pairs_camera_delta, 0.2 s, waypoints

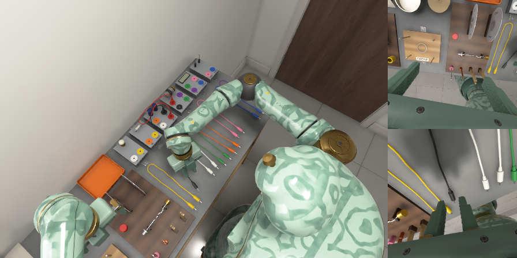R -14 160 923, 17 65 74, 83 -50 25, 24. L -226 250 612, -1 45 89, 67 -66 34, 110. Base. Camera 974, 0 -45 -89

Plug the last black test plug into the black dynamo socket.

R: position x=+6 y=+25 z=+6 rotation rx=-8.0 ry=+4.6 rz=-1.5 | L: position x=+0 y=+0 z=+0 | base forward=+0 left=+0 turn_left=+0.0
